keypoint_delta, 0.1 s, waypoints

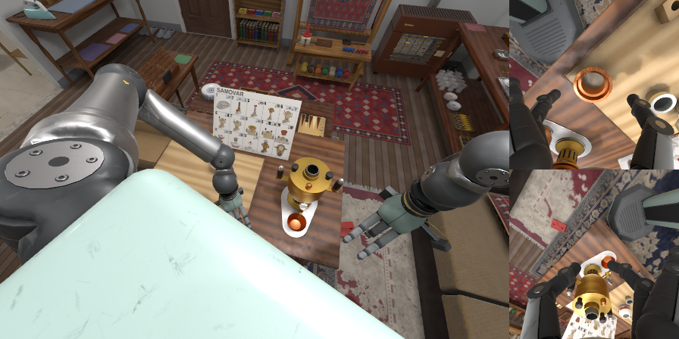R 326 534 157, -1 100 0, -82 -1 -57, 40, tips 0 -30 145, 23 103 129, 0 28 147, -23 102 129. L -90 774 295, 0 100 -1, -50 1 87, 103, tips 0 61 145, 23 -102 129, 0 -59 147, -23 -102 129. Base. Head 35 58. Camera 875, 0 85 53, 100 0 0

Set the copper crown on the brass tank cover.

R500500500504500503497500498t500500500i500499500m500500500r500500500 L501503500496499503503500497t500500500i500501501m500500500r500500500 B500500500 E499500
